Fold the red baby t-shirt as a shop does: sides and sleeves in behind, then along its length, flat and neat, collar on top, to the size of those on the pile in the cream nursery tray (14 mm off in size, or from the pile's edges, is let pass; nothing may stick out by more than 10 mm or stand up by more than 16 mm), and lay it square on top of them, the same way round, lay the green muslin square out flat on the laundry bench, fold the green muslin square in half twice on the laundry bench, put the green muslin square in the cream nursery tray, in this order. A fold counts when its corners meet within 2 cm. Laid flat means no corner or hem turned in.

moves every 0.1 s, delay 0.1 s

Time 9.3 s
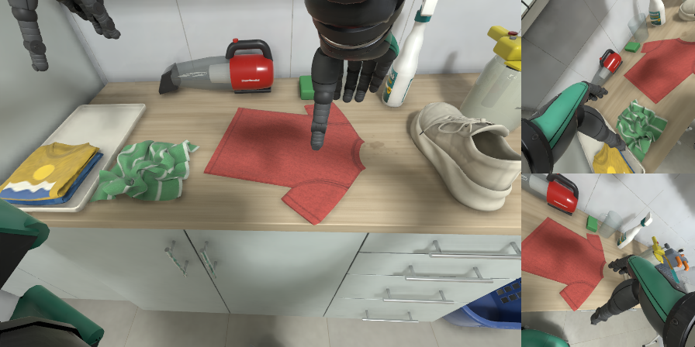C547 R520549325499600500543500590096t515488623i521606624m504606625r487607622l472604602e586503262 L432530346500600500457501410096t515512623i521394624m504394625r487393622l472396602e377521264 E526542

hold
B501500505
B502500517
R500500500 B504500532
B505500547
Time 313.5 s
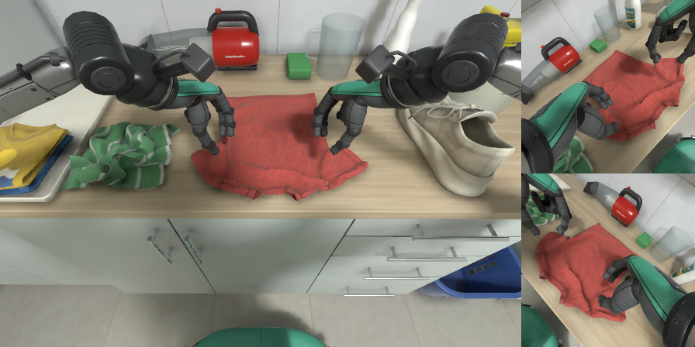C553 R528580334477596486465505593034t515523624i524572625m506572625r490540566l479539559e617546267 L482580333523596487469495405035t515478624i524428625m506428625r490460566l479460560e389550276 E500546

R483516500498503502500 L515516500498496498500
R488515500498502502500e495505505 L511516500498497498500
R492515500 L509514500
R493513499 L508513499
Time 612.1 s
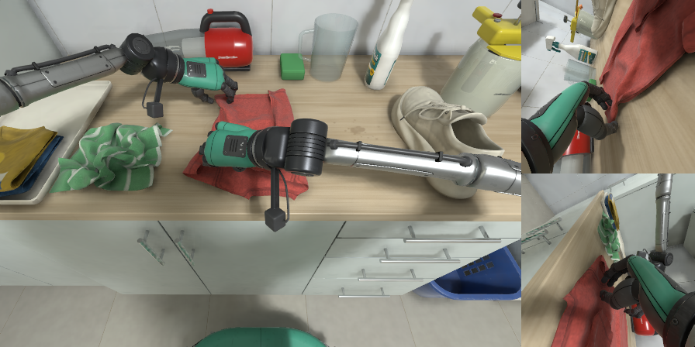C552 R481597335484583554403477507013t515533624i524561625m506561625r490540566l478539559e594558287 L472598388511586549402516494032t514477624i524430625m506430625r490460566l478461559e406543293 E500546

R498500500500500498500
R496500500500500496500i500503500m500503500
R495500500500500496500t500495500i500505500m500505500
R495500501500500496500t500497500i500503500m500503500 Lt502500501
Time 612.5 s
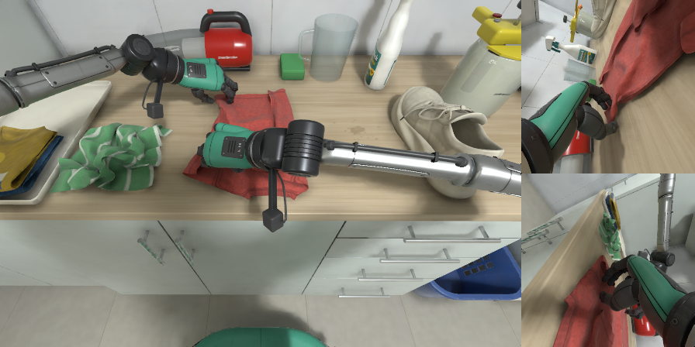C552 R480597335486583554403479507019t515530624i524564625m506564625r490540566l478539559e592558288 L472598388511586549402516494032t514477624i524430625m506430625r490460566l478461559e406543293 E500546

R495500501500500496500t500493500i500507500m500507500
R495499500500500497500t500497500i500503500m500503500 Lt503501501
R495499500500499498500t500493500i500507500m500507500
R495500501500499498500t500497500i500502500m500502500 Lt503501500
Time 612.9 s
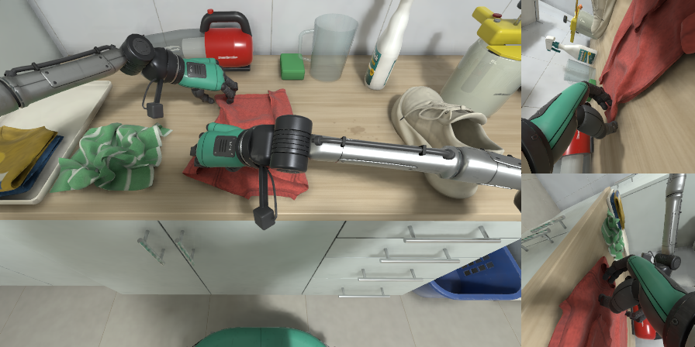C552 R478597335491584554402484507031t515524624i524570625m506570625r490540566l478539559e589557291 L472598388511586549402516494031t514476625i524430625m506430625r490460566l478461559e406543293 E500546

R496500501499500497500t500493500i500507500m500507500
R495500500t500498500i500502500m500502500
R495500500500500498500t500493500i500507500m500507500 Lt503501500
R495500500500500498500t501498500i500502500m500502500
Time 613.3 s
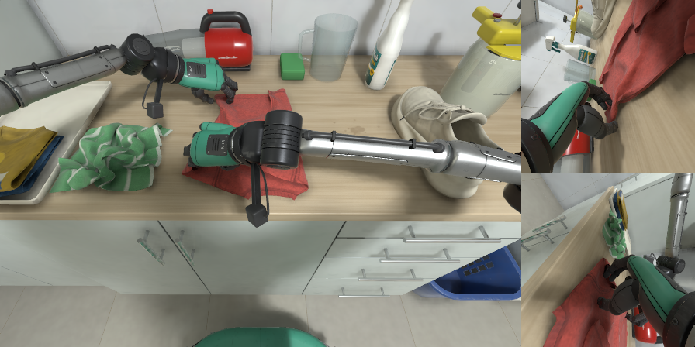C552 R476598335493584553401488507042t514518624i524576625m506576625r490540566l478539559e586556293 L472598388511586550402516494032t514476624i524430625m506430625r490460566l478461559e406543293 E500546

R495499500500500498500t501493500i500507500m500507500
R496499500t500498500i500502500m500501500
R495500501500499499500t500493500i500507500m500506500 Lt504502500
R495500501500499498500t500498500i500501500m500501500
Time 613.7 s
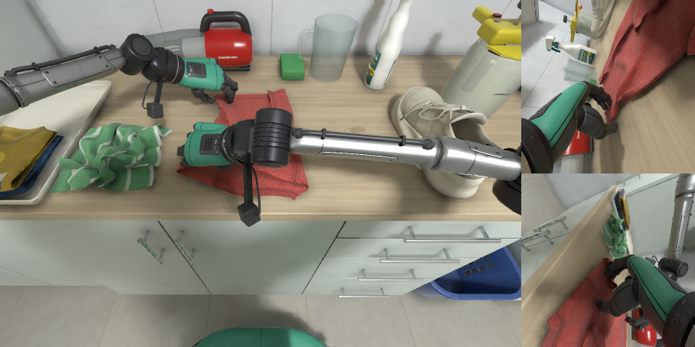C552 R474597335495584553401490507053t515513624i524581625m506581625r490540566l478539559e584556294 L472598388511586550402516494032t514476624i524430625m506430625r490460566l478461559e406543293 E500546

R495500500t500493500i500506500m500507500
R495500500500500499500t500498500i500501500m500502500
R495500500t500493500i500507500m500507500
R495499500500500499500t500499500i500502500m500501500
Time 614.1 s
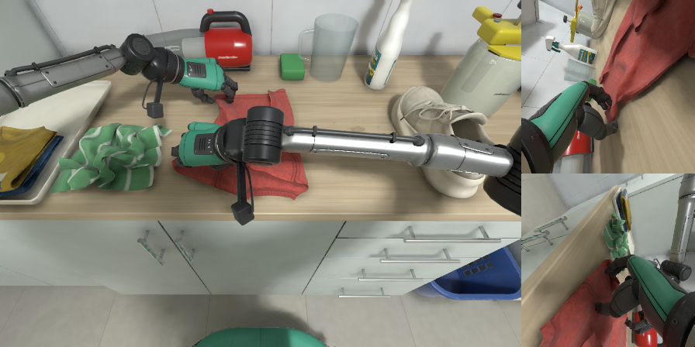C552 R472598335497584553400492506061t515508624i524585625m506585625r490540566l478539559e581555295 L472598388511586550402516494032t515477624i524430625m506430625r490460566l478461559e406543293 E500546

R495499501t500494500i500507500m500506500 Lt504501501
R495500501500500499500t500490500i500510500m500510500
R497500500t500485500i500514500m500515500
Rt500488499i500509500m500512500
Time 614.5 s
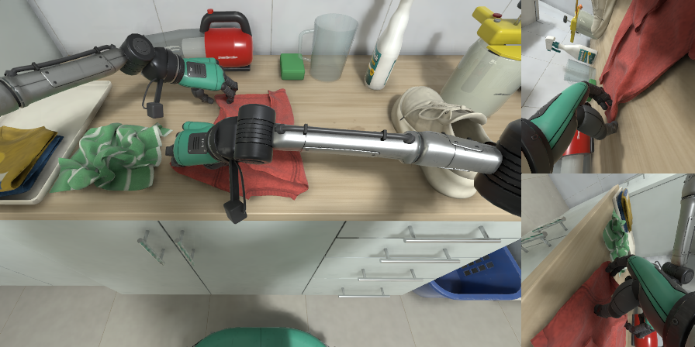C552 R470598336498585553400494506076t515502624i524593626m506592626r490540566l478539559e578555297 L472598388511586550402516494032t515477624i524430625m506430625r490460566l478461559e406543293 E500546

Ri500505499
hold
hold
hold
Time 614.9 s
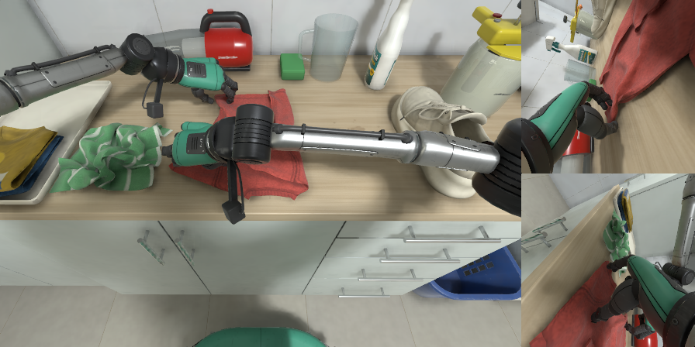C552 R470598336498585553400494506096t515490624i524601626m507604626r490540566l478539559e578555297 L472598388511586550402516494032t515477625i524430625m506430625r490460566l478461559e406543293 E500546

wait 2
L501502500t501498500i500501500m500501500
L502502500t501492499i499503500m500504499r500500499l501500499
L502502500t501485497i499506499m500507498r500500497l501500497
L503502500500500499500t502485497i499507499m500507498
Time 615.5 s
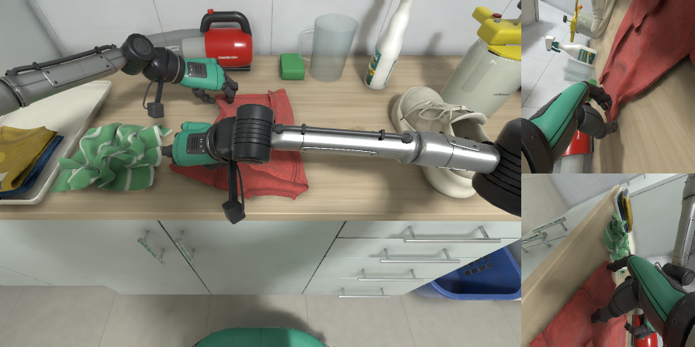C552 R470598336498585553400494506096t515490623i524600626m507604626r490540566l478539559e578555297 L472598389511586549402516494026t515473624i523431625m506432625r490460565l479461559e406543293 E500546

L503501500500500497500t502486496i499508498m500507498r500500497
L502499500500500497500t500497500i500503500m500503500r500500497l500500498
L502500500500500497500t499502501l500500498
L502500500500500497500t499502501i501500500r500500497l500499498
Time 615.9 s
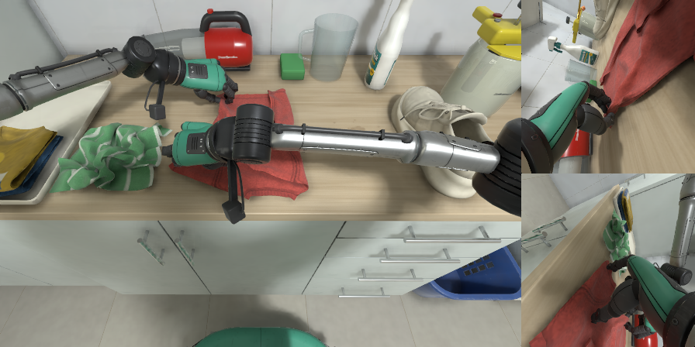C553 R470598336498585553400494506096t515490623i524600626m507604626r490540566l478539559e578555296 L473598388514586549402519494006t516460621i523438624m506439623r490460561l479461556e407545292 E500546

L502499500500500497500t500499500i500502500m500502500r500500497l501499498
L502499500i500503500l500499498
L502500500t500497500m500503500r500499498l500499498
L503499500t500497499i500503499l500499498
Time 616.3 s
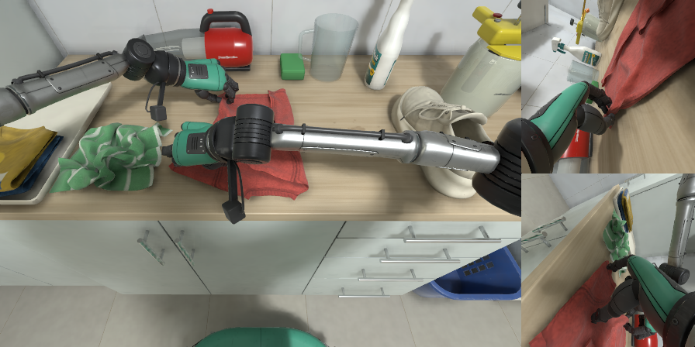C553 R470598336498585553400494506096t515490623i524600626m507604626r490540566l478539559e578555296 L474598388517585549403523494005t516460622i523440624m506441624r490460558l479460553e407546292 E500546

L503499500500500501500t500496499m500503499r500499499
L503499500t500496499i500503499m500503499r499499499l500499499
hold
Lt500496499r499499499
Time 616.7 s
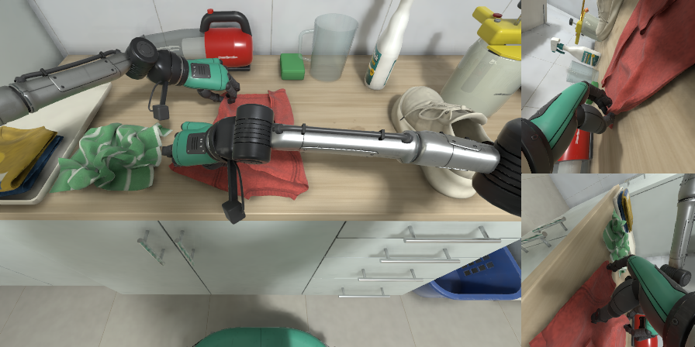C552 R470598336498585553400494506096t515490623i524600626m507604626r490540566l478539559e578555296 L475598389516586549403522494001t516458622i523442624m506443623r490459557l478458551e407546293 E500546

Lt500495499i499503500m500502500r500499499
Lt500495498i499504499m500503499r500498499
Lt500494498
Lt501493498i500505499m500504499
hold
Lt501492497
Lt501491497i499506498m500505498
Lt501490496m500506498
Li499507498
Lt501489496
R500499500 Lm499506497
R499494500 L500499500499502502500t501488495i498507497
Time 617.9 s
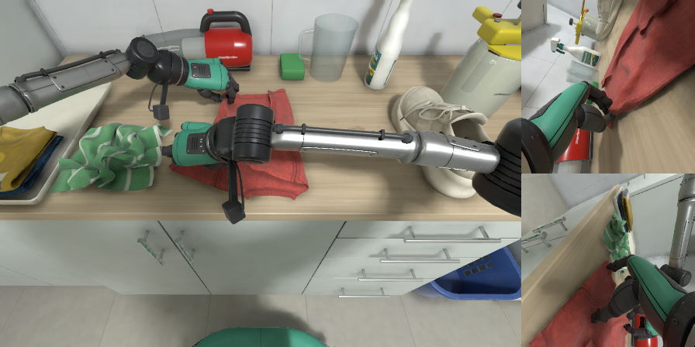C552 R470598336498585553400494506096t515490623i524600626m507604626r490540566l478539559e578555297 L475598389516586549403522494000t516458623i524443625m507445624r490457556l478458551e407546293 E500546

R499489500500500499500 L499498501498504504500t501487495i498508497m499507497
R499489499e498490504 L499497501497506505500
R498493499t500502501i500502500m500498500 L499497501496507505500t501486495
R497496500 L500496501496507506500
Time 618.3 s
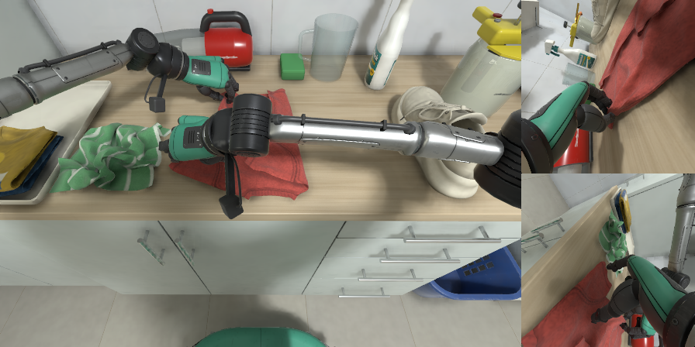C553 R469594336499585553400495506096t515490623i524600626m507604626r490540566l478539559e578553298 L475597389514588545401516500000t516458623i523444625m506445624r490457556l478458551e410544295 E500546

R495498500t500505501 L500496502497507506500t502485494i499509497m500507496
R493499499t500503501i500499500m500501500 L499497502497506505500m500508496
R491500499501501500500t500506501m500498500r500500499 L499498501497505504500
R490500500t500501500i500498500r500500501
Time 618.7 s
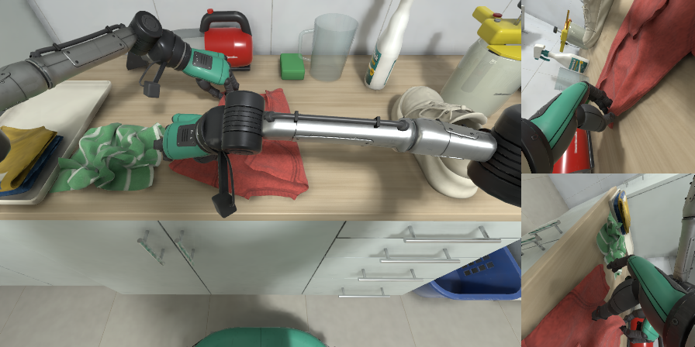C553 R467593335499585553400495506093t515494625i524601626m506603626r490540566l478539559e575552298 L474596389512591539401509509000t516458623i524444625m507445624r490457556l478458551e417542298 E500546

R488500500t500506500i500494500m500493500
R488500500501501500500t500509500i500489500m500489500r500500501 L499499500500500501500
R487500499502501501500t500510500i500489500m500489500
R487500499t500509500i500490500m500489500
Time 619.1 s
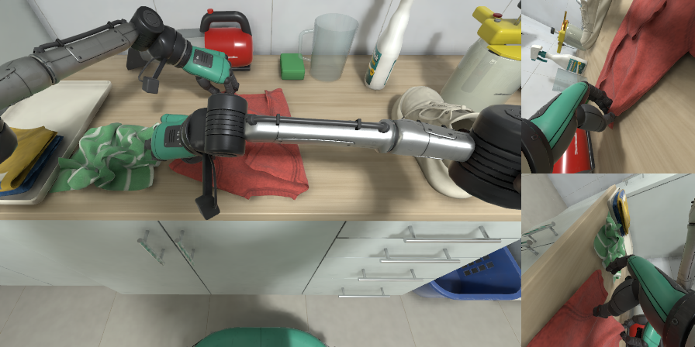C553 R462593336500584555400495508075t515502625i524592626m506594626r490540567l478539559e571553299 L474596389511592538401507510000t516458623i524444625m507445624r490457556l478458551e419542299 E500546

R488500500501501500500t500508500i500490500m500488500
R490500500501502500500t500508500i500491500m500489500
R491500500t500508500i500495500m500495500
R492499500501501500500t500507500i500495500m500495500
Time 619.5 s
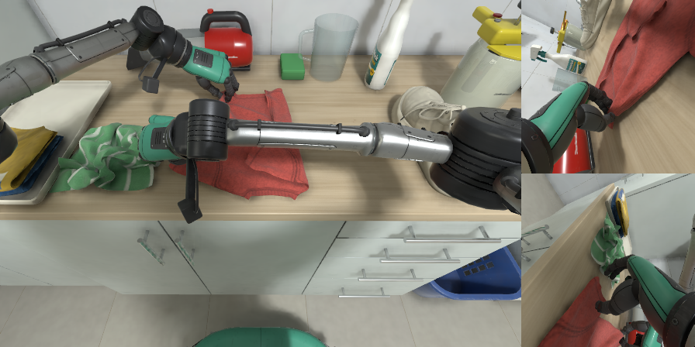C553 R457594336500583556401494509053t515512625i524580626m506580626r490540567l478539559e565554300 L474596389510592538401507510000t516458623i524444625m507445624r490457556l478458551e419542299 E500546

R494500500t500500499i500497499m500497499r500500499
R496501499500501500500t501506499i500493499m500493499r500500498l501501499
R498503499t500503500i500495500m500496500r500500499l501500500
R499504500500501501500t500504500m500497500
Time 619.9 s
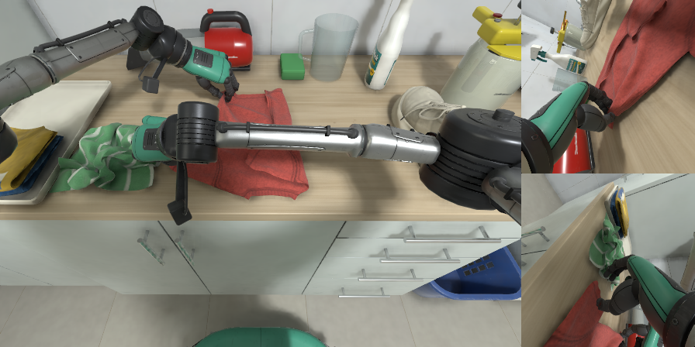C553 R454594336501583556401494511042t515517624i524574625m506575625r490540565l479539559e562555300 L474596389510592538401507510000t516458623i524444625m507445624r490457556l478458551e419542299 E500546

R499506500i500499500r500500501l500500501
R499507500501501502500t500509498i500496499m500495499r500500499l500500499
R499507499t500502500i500499500m500499500r500500501l500500501
R500504499500500501500t500508499i500496500m500496500r500500499l500500499
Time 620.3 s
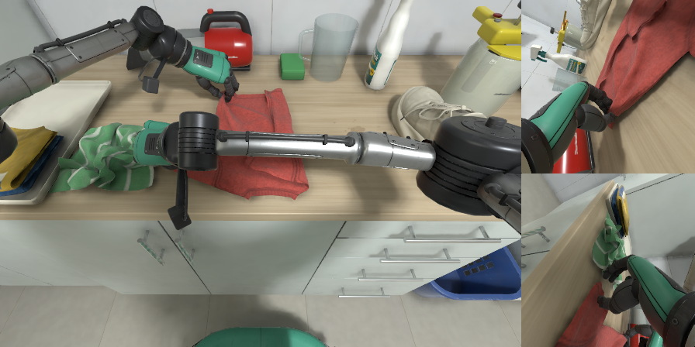C553 R454597336500582557401492512032t515523624i524571625m506571625r490540565l479539559e562557299 L474596389510592538401507510000t516458623i524444625m507445624r490457556l478458551e419542299 E500546

Rt500497501i500502501m500502501r500500501l500500501
Ri500502500
hold
hold
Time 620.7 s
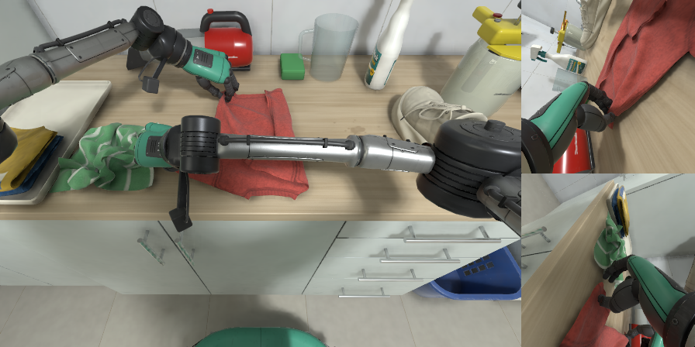C553 R454598335500583556401492512034t515523624i524572625m506572625r490540566l479539560e562558299 L474596389510592538401507510000t516458623i524444625m507445624r490457556l478458551e419542299 E500546

hold
R502500500500500501500t500502500i500497500m500497500
R503501500500500502500t500505499i500498500m500497499r500500499
R503501499501500503500t500503500m500498500r500500499 L501500499
R503500499t500505500i500495500m500495500r499500500
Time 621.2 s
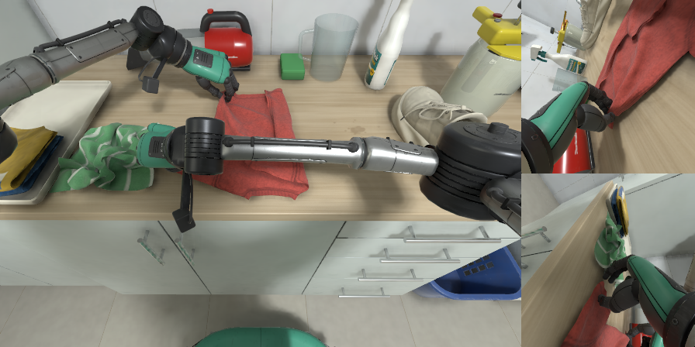C553 R455598335498583556401490512030t515525624i524570625m506570625r490540566l479539560e563558299 L474596389510592538401507510000t516458623i524444625m507445624r490457556l478458551e419542299 E500546

R503499499500500502500r500500501
R503499500500500502500t500504500i500495500m500495500
R503500500500500502500t500501500i500499500m500499500
R503500499500500502500t500508498i500496499m500496498r500500498l500500499
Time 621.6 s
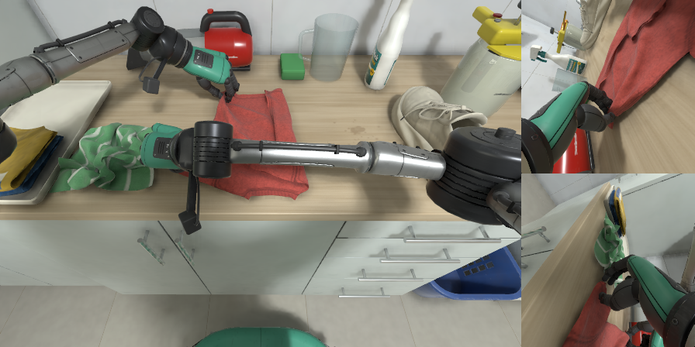C553 R456598335496582557402487512021t515529624i524565625m506565625r490540566l479539560e566560298 L475596389510592538401507510000t516458623i524444625m507445624r490457556l478458551e419542299 E500546

R503500499500500503500t501516495i499493498m500492497r500500497l501500497
R503500500501500503500t502519494i499491498m499491497
R503500500501500503500i499493498m499493498r500500497l501501497
R503500499500500504500i499495499m500496499r500500497l501500497
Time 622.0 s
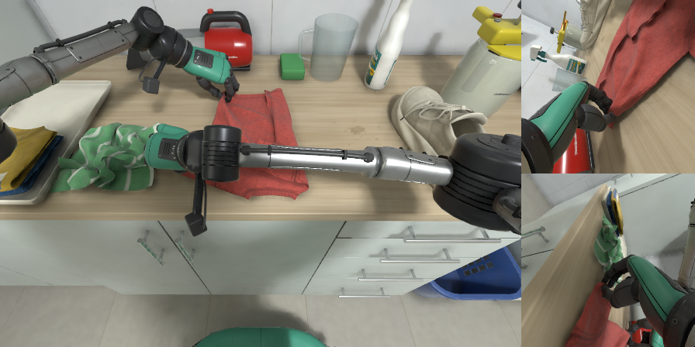C553 R457598335492581558402483512000t517544620i523558624m506557623r490540564l479539557e568561297 L474596389510592538401507510000t516458623i524444625m507445624r490457556l478458551e419542299 E500546

R504500499500500505500t500505498m500497499r500500497
R504500499501500505500i499495499r500500497l500500498e508503496
Rt500506498i500494498m500497499r500500497l500500498
Rt501507498i500493498m500497500l500500498
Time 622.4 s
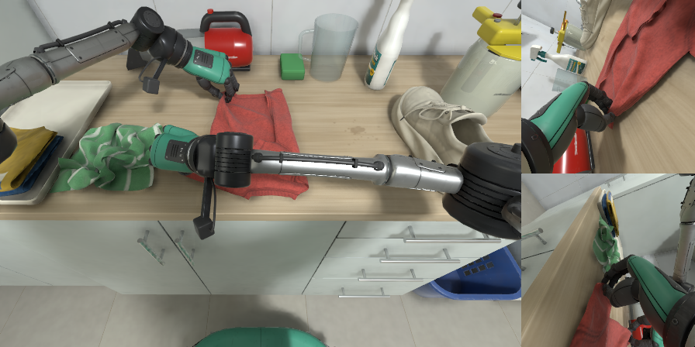C552 R458598335487580558404476512000t516545620i523558624m506554622r490540560l479539554e572563295 L474596389510592538401507510000t516458623i524444625m507445624r490457556l478458551e419542299 E500546

Rr500501498l500501498
Ri499493498m500497500
Rt500508497i498492498m500497499r500501498
Rm500496499r499501499l500501499
Rt500509497
Ri499492497r499501499l500501499
Rt501510496i499491497m500496498r500502499
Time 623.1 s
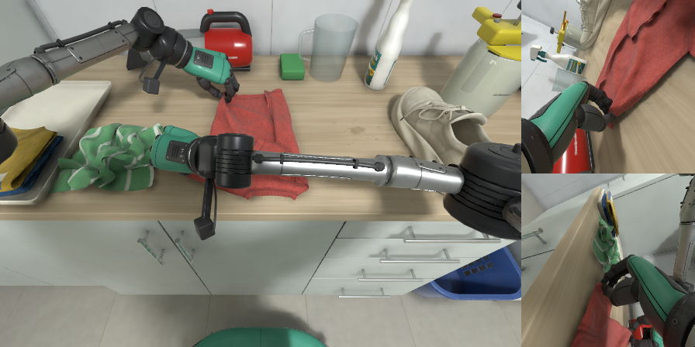C552 R458598335487580558404476511000t516545621i523557625m506551623r490541557l478541551e572563295 L475596389510592538401507510000t516458623i524444625m507445624r490457556l478458551e419542299 E500546

Rt501510496
hold
Ri498491497
R500498500t501511496
R501495500499499499500m499496498 L500499500
R501492500i498490496
R502490500499499498500m499495498 L500498500500499501500
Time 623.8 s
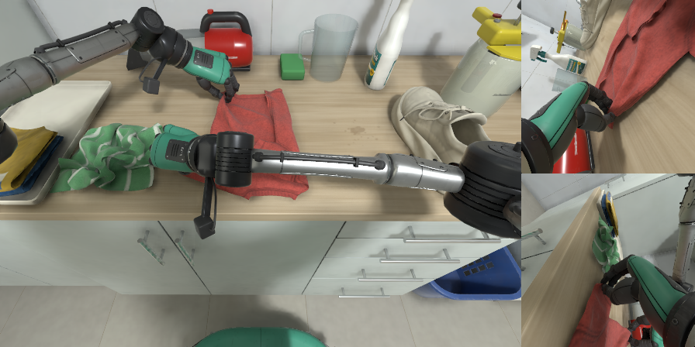C552 R458597335487581558403476511000t517546622i523557625m506551623r490543556l478542551e572562295 L474596389510592538401507510000t516458623i524444625m507445624r490457556l478458551e419542299 E500546

R503489500499499498500 L501498500501499501500
R503489501499498498500 L501498500
R504488501499498497500t501511495 L501498499501500501500
R506488501498498497500 L501497499
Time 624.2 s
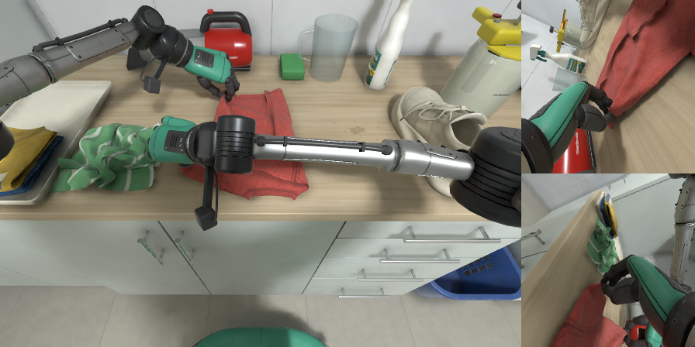C552 R459593335488582556403479509000t517546622i523557625m505550623r490543556l478542551e573558297 L475596389509592539401506509000t516458623i524444625m507445624r490457556l478458551e418541299 E500546

R508488501498498498500 L501497500501499502500
R509488501498497498500 L501497500
R512488501498496499500 L502497499501499503500e499492501
R516487501497496501500 L503496500501498504500
